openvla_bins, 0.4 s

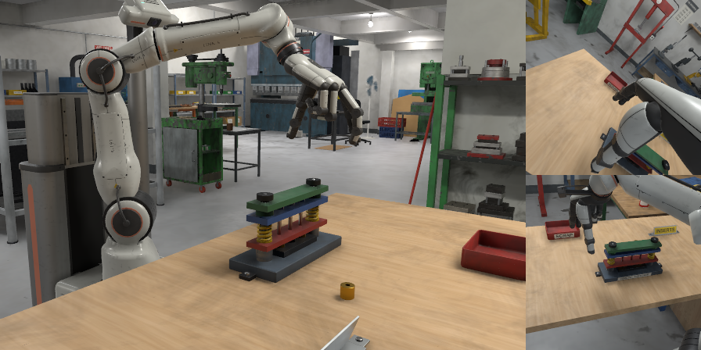R 144 -99 1114, -1 98 18, 86 10 -49, 136, tips 21 -16 175, 33 148 177, 9 149 178, -15 57 98, -30 54 90. Base. Camera 1202, 1 -98 -19

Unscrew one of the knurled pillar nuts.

123 130 119 128 130 129 228 128 138 130 129 116 129 128 118 128 128 128 126 127 129 124 128 128 128
